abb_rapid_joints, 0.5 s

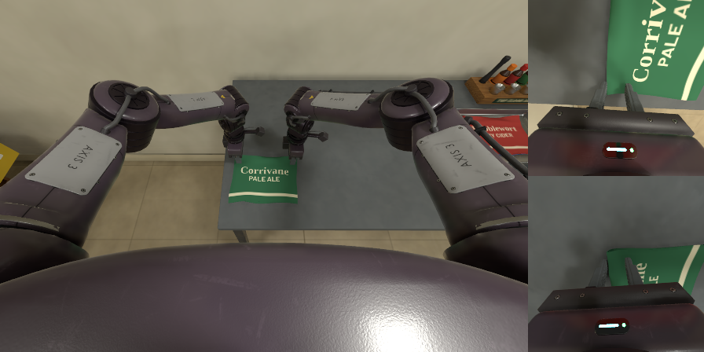R joints 80 7 -125 51 -54 12 53, 571 -110 30, 0 0 -100, -100 3 0, 32. L joints 79 4 -125 47 -55 15 49, 576 98 30, 0 0 -100, -100 3 0, 32. Torso joints 837. Base. Head 0 62. Camera 123 0 728, 46 0 -89, 0 -100 0
T_ROB_R: MoveAbsJ [79.5,7.2,-124.7,51.2,-54.4,12.3,52.9], vmax, fine, tool0;
T_ROB_R: g_MoveTo 32.4;
T_ROB_L: MoveAbsJ [78.7,4.1,-125.3,46.8,-54.7,14.8,49.1], vmax, fine, tool0;
T_ROB_L: g_MoveTo 32.4;
Set_torso [836.8];
Set_base [0.0,0.0,0.0];
Set_head [0.1,62.0];

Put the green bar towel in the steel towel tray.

T_ROB_R: MoveAbsJ [82.4,9.4,-123.2,55.7,-56.5,11.7,53.6], vmax, fine, tool0;
T_ROB_R: g_MoveTo 46.6;
T_ROB_L: MoveAbsJ [81.9,6.8,-123.4,52.4,-56.6,13.1,50.2], vmax, fine, tool0;
T_ROB_L: g_MoveTo 43.4;
Set_base [0.0,-0.1,0.0];
Set_head [0.3,62.0];
